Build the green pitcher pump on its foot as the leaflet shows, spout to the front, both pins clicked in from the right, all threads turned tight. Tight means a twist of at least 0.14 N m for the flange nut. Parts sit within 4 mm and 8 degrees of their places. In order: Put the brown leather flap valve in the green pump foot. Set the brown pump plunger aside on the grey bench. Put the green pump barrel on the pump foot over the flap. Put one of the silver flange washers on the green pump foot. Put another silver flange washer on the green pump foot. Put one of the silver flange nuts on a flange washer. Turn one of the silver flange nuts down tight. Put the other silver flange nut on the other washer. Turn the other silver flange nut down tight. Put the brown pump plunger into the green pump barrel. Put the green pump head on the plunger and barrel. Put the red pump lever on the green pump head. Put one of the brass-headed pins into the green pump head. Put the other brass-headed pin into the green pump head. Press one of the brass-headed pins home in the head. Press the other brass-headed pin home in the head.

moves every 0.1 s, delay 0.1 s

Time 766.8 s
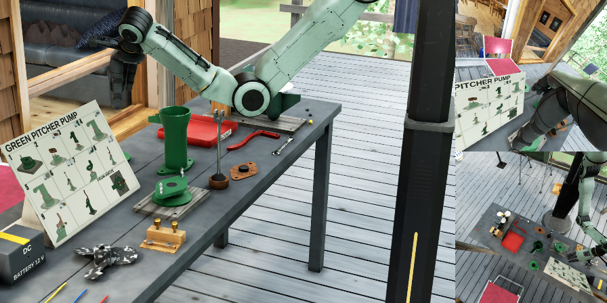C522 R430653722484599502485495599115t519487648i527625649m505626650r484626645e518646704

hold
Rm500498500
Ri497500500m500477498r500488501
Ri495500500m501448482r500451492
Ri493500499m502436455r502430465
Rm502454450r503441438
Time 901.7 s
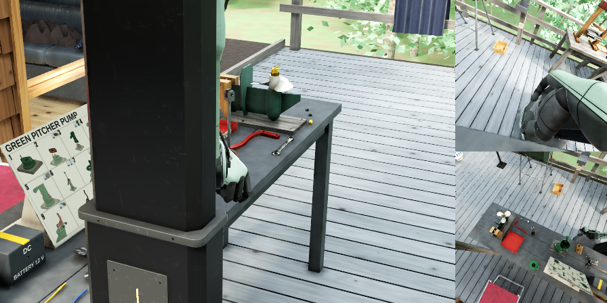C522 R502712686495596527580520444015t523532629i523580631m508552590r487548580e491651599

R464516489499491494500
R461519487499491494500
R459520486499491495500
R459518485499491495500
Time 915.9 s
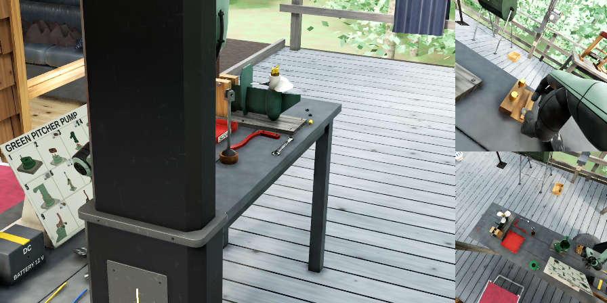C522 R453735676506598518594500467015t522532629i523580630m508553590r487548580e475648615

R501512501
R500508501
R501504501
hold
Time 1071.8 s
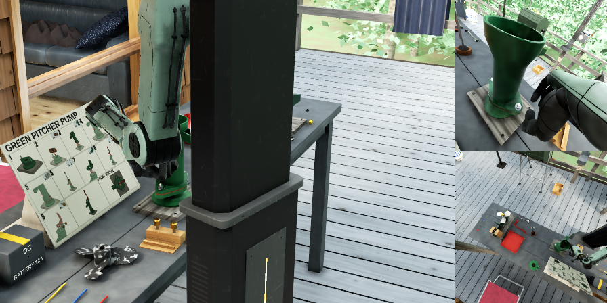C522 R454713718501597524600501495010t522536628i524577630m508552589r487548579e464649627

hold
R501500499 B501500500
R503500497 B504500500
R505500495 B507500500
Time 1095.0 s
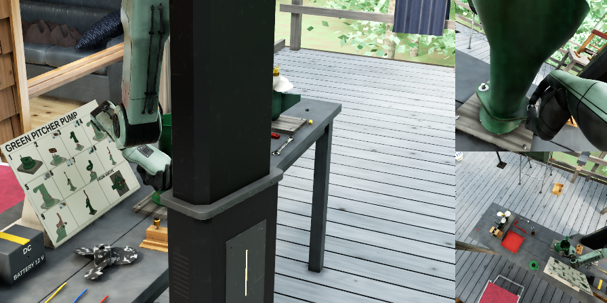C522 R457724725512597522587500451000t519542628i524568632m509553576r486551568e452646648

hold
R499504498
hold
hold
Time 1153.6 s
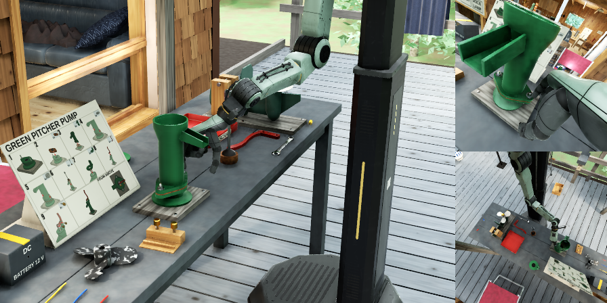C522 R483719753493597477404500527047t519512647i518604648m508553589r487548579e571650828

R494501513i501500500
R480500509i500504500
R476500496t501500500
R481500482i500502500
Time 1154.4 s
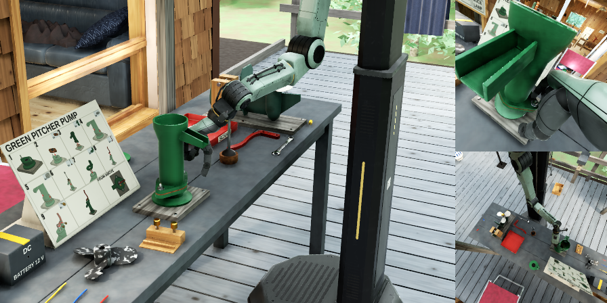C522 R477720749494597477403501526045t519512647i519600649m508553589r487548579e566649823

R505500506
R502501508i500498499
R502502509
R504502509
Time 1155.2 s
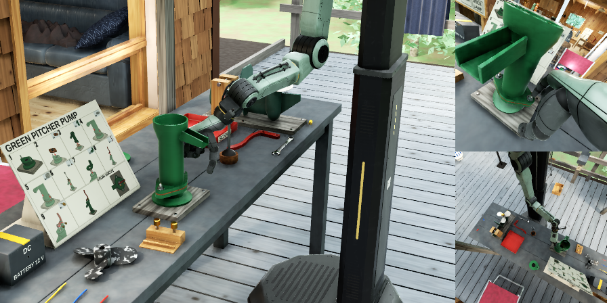C522 R481719753494597477403500526048t519512647i519606648m508553589r487548579e570650827

R509502502t499500500i501491501
R507501510
R494500512i501499500
R479500509i501504500
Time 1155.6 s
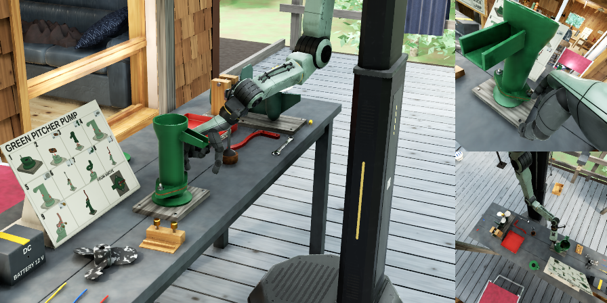C522 R485719755494597477404500526043t519512647i519596649m508553589r487548579e573650830

R480500504
R491500502t501500500
hold
hold
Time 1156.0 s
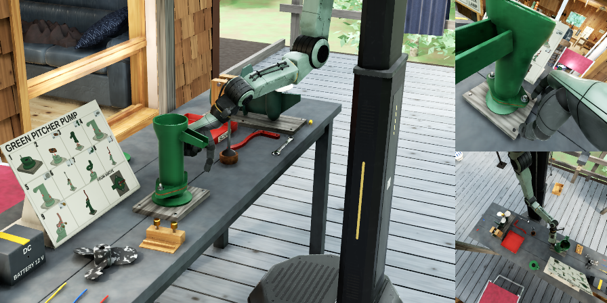C522 R478720757495597477403501526045t518512647i520600649m508553589r487548579e570650828

hold
R500500500
R497501496
R492501485
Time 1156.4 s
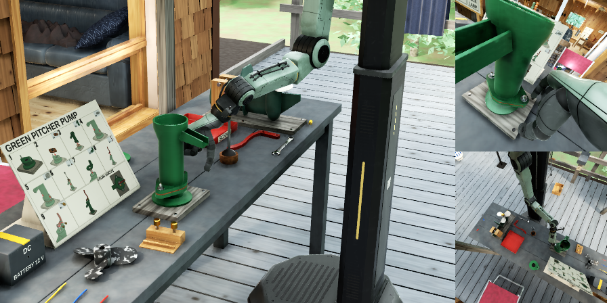C522 R478719757494597477403501526045t519512647i520600649m508553589r487548579e570650828

R492500477
R502499480
R510499488
R510499497
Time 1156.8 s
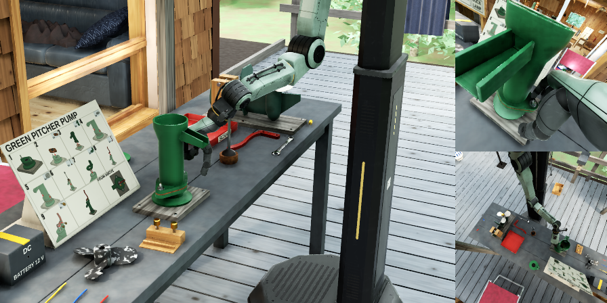C522 R477720749494597477403501526045t519512647i520600649m508553589r487548579e566649823

R507499504
R503500507
R501502508i499499500
R502502509
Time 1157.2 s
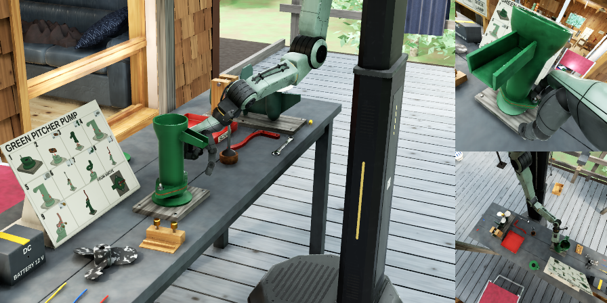C522 R480719749494597476403500526046t519512647i521602649m508553589r487548579e568649824

R504502511i497499500
R507502510
R510502506i497494499
R512502500i499492500
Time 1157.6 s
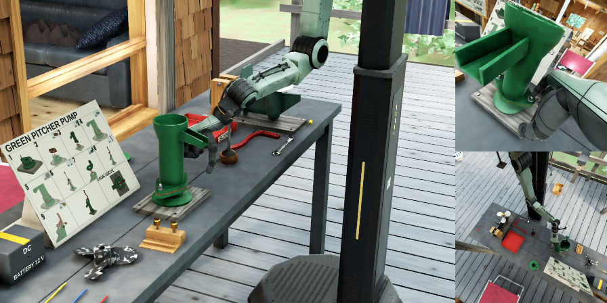C522 R481719753494597477403500526048t519512647i518605648m508553589r487548579e570650827

R510502498
R507502505t499500500i501494500
R501501512t500499500i501498500
R487500512t499500500i501502500
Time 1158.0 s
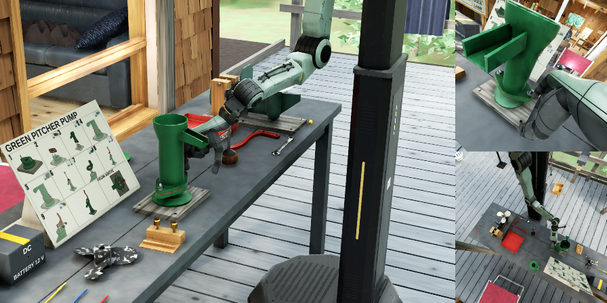C522 R485719754494597477404500526044t519512647i518598648m508553589r487548579e572650829

R476500504
R478500488t501500500
R487500477
R500500479i500501500
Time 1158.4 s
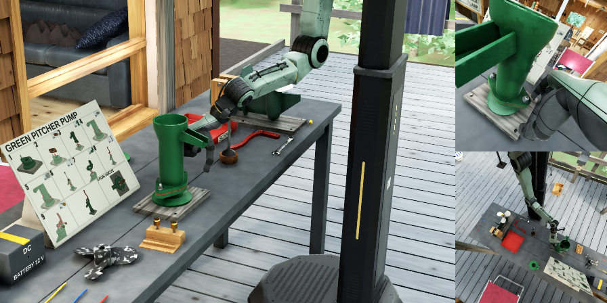C522 R477720754494597476403501526045t518512647i519600648m508553589r487548579e568649826

R510500488
R511498499
R507499505
R503500507i500499500
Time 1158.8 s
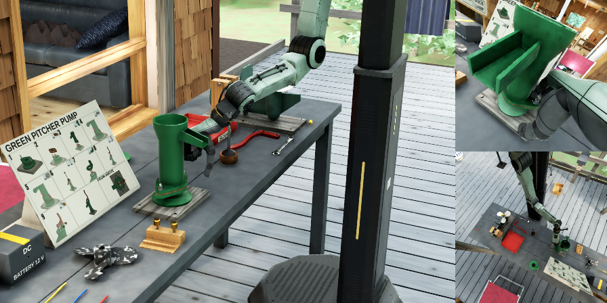C522 R479719748494597477404500526046t520512647i519602648m508553589r487548579e567649823

R501502508
R502502509i499497500
R505502509i498497500
R508502507i498495500
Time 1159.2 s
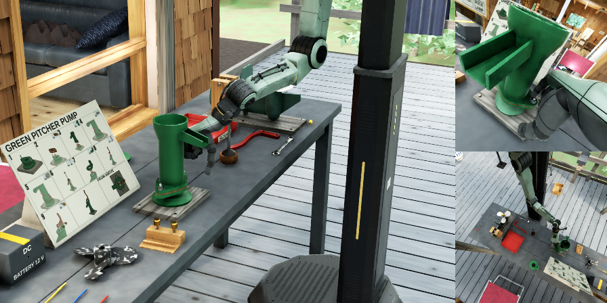C522 R479719751494597476403500526047t520512647i521604648m508553589r487548579e569649825

R510502504t499500500
R511502499i500492500
R510502498i501493500
R508501505t499500500
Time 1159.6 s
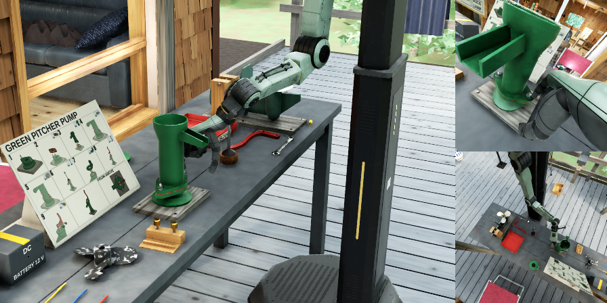C522 R483719753493597477404500526047t519512647i518603648m508553589r487548579e571650828

R501501512t501500500i501499500
R486500512t499500500i501503500
R476500504t501500500
R478500488
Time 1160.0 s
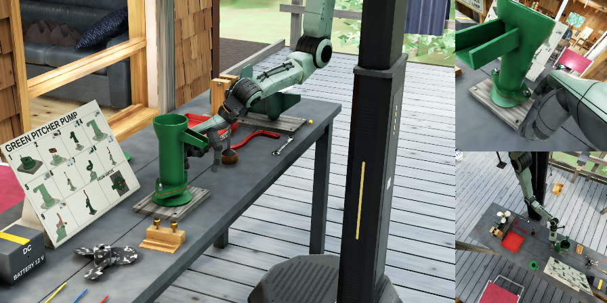C522 R482719756494597477404500526044t519512647i519598648m508553589r487548579e572650830

R485500480
R493499486
hold
hold
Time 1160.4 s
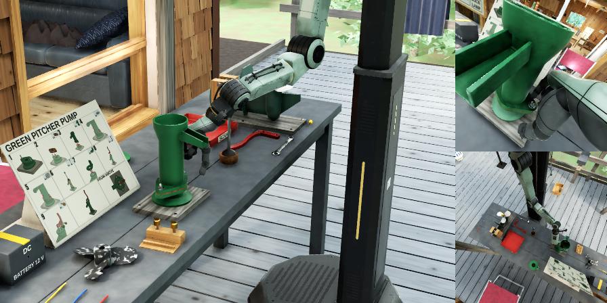C522 R475720751495597477403501526045t519511647i520600648m508553589r487548579e566649823

hold
hold
hold
R500501498
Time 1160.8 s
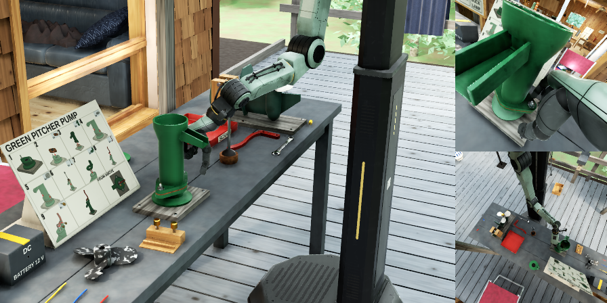C522 R475719751494597477403501526045t519511647i520600648m508553589r487548579e566649823

hold
hold
R500500500
hold
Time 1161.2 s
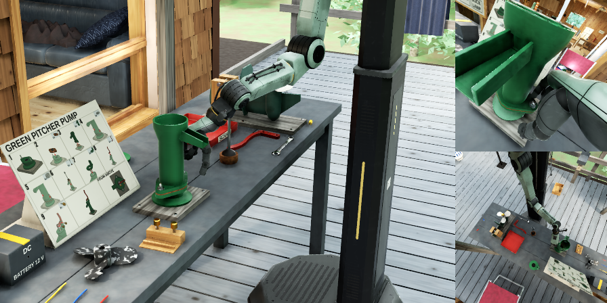C522 R475719750494597477404501526045t519511647i520600648m508553589r487548579e566649823

hold
hold
hold
hold
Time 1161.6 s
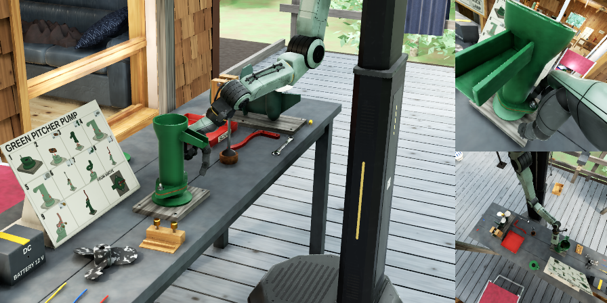C522 R475720750494597477403501526045t519511647i520600648m508553589r487548579e566649823

hold
hold
R500500501
hold
hold
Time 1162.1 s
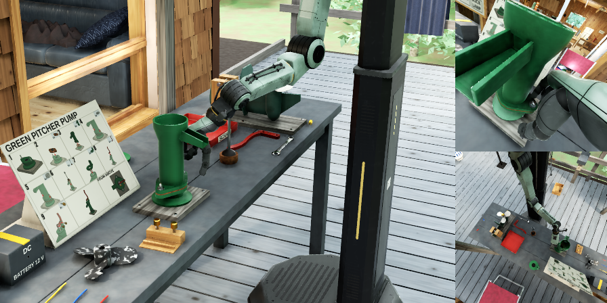C522 R475720751494597477403501526045t519511647i520600648m508553589r487548579e566649823

hold
R506500495
R512500491500500501500
R512500496
R508500503
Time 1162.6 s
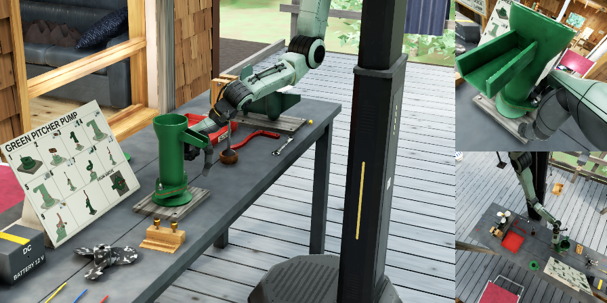C522 R478720749493597477404500526045t519511647i520600648m508553589r487548579e567649823

R503501507i499499500
R502502509
R503502509
R504502509i498496500
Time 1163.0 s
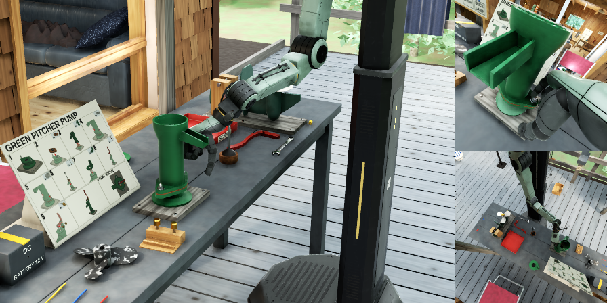C522 R479719750493597476403499526047t520512647i521604648m508553589r487548579e568649825

R507502507i498494500
R510503504i499493501
R511502499t499500500i500492501
R510502498i501492501
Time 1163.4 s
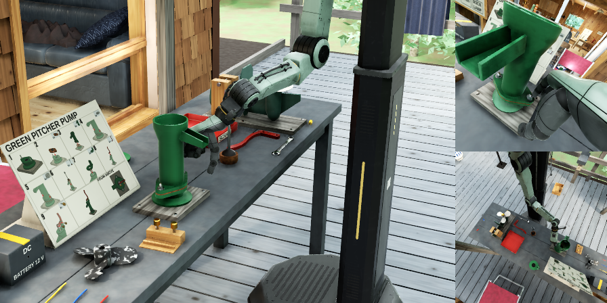C522 R482719753493597477404499526047t520512647i518604648m508553589r487548579e571650827

R507501504t499500500
R502501513t499500500i501501500
R489500513i501503499
R477499505t501500500i501503499
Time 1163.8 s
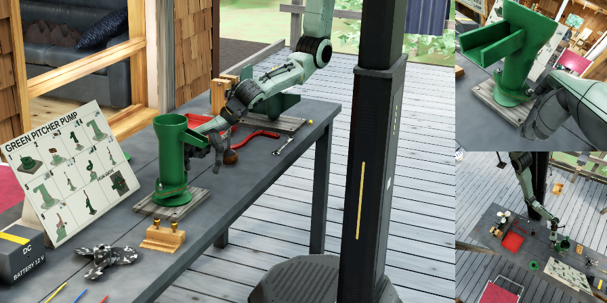C522 R485720755493597477404499526044t518512647i519597649m508553589r487548579e573650830

R477500490i500502500
R484501479
R498500479
R509499486
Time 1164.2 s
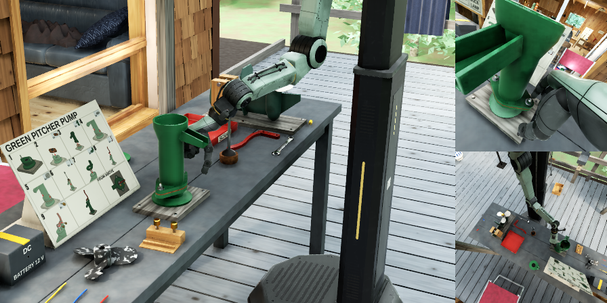C522 R476720752494597476403500526046t519512647i519600649m508553589r487548579e567649824

R511499496
R508499504
R504500507
R502502508
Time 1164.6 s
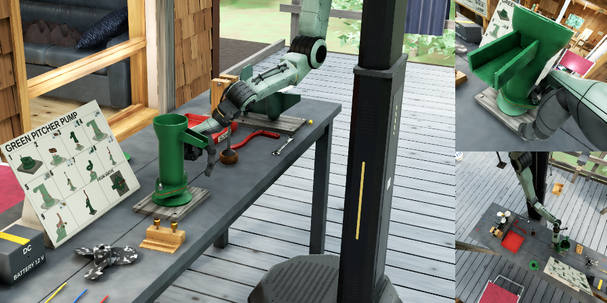C522 R479719749493597476403499526047t519512647i520603649m508553589r487548579e568649824

R503503509i499497499
R505502509
R508502507i499494500
R510503504i499492500
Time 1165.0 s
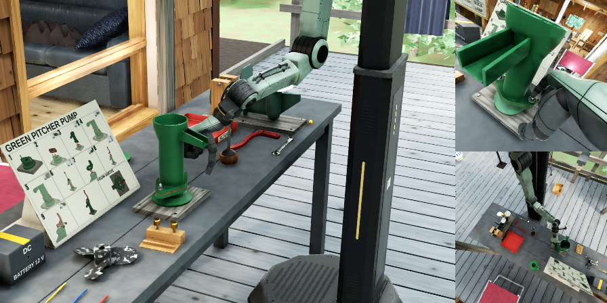C522 R480719752493597476403499526048t519512647i520605648m508553589r487548579e569650826

R510502499t499500500
R510502498i501492500
R508501504t499500500i502492500
R503501512i501497500
